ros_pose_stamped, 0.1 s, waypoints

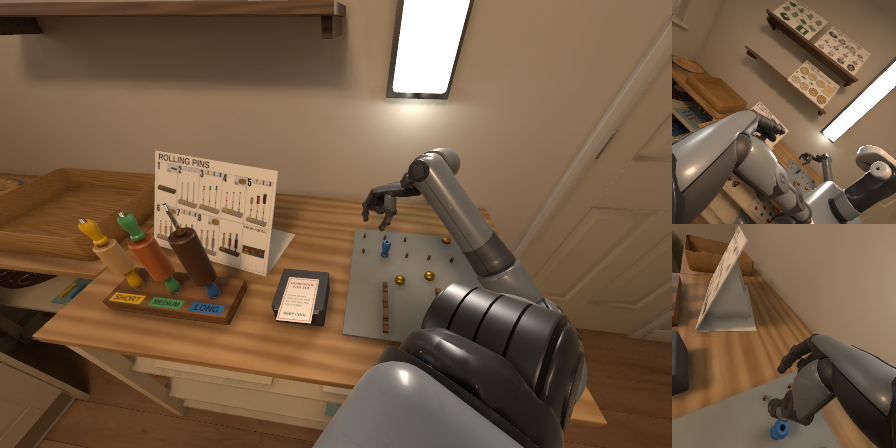R 365 -536 139, 3 34 -94, 97 -25 -6, 24, tips 17 19 123, 26 74 125, 6 43 75, -13 40 67. L 169 295 547, -27 -93 -24, -96 28 -1, 96, tips 17 13 122, 29 -106 123, 6 -107 125, -18 -107 121. Base. Head -49 40. Camera 105 -65 568, 50 -58 -64, -76 -65 0
right_pose: {position: {x: 0.3646, y: -0.5359, z: 0.1390}, orientation: {x: -0.782, y: -0.599, z: -0.115, w: 0.128}}
right_gripper: {position: 0.0236}
right_thumb: {thumb_x: 0.0166, thumb_y: 0.0185, thumb_z: 0.1234}
right_index: {index_x: 0.0260, index_y: 0.0737, index_z: 0.1246}
right_middle: {middle_x: 0.0056, middle_y: 0.0435, middle_z: 0.0746}
right_ring: {ring_x: -0.0131, ring_y: 0.0405, ring_z: 0.0665}
left_pose: {position: {x: 0.1688, y: 0.2947, z: 0.5466}, orientation: {x: 0.471, y: -0.631, z: 0.372, w: 0.491}}
left_gripper: {position: 0.0960}
left_thumb: {thumb_x: 0.0169, thumb_y: 0.0127, thumb_z: 0.1219}
left_index: {index_x: 0.0291, index_y: -0.1060, index_z: 0.1235}
left_middle: {middle_x: 0.0056, middle_y: -0.1069, middle_z: 0.1246}
left_ring: {ring_x: -0.0180, ring_y: -0.1070, ring_z: 0.1210}
base: {forward: 0.0000, left: 0.0000, turn_left: 0.000}
head: {pan: -0.862, tilt: 0.696}

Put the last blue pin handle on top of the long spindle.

right_pose: {position: {x: 0.3361, y: -0.5801, z: 0.0901}, orientation: {x: -0.781, y: -0.602, z: -0.111, w: 0.128}}
right_gripper: {position: 0.0232}
right_thumb: {thumb_x: 0.0164, thumb_y: 0.0183, thumb_z: 0.1234}
right_index: {index_x: 0.0261, index_y: 0.0733, index_z: 0.1246}
right_middle: {middle_x: 0.0056, middle_y: 0.0439, middle_z: 0.0743}
right_ring: {ring_x: -0.0133, ring_y: 0.0406, ring_z: 0.0660}
left_pose: {position: {x: 0.1686, y: 0.2944, z: 0.5461}, orientation: {x: 0.471, y: -0.631, z: 0.372, w: 0.491}}
left_thumb: {thumb_x: 0.0168, thumb_y: 0.0126, thumb_z: 0.1220}
base: {forward: 0.0000, left: -0.0001, turn_left: 0.000}
head: {pan: -0.864, tilt: 0.695}
